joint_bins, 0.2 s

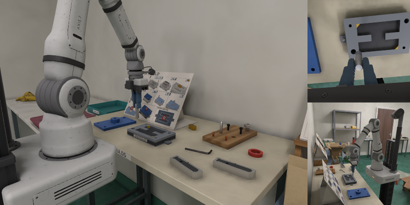R joints -13 10 132 -1 38 19, 415 83 138, 0 -1 -100, -8 -100 1, 15. Torso joints 522. Camera -190 -587 344, 71 67 -21, 68 -73 -2

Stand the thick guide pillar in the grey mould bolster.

120 136 133 128 115 136 12 128
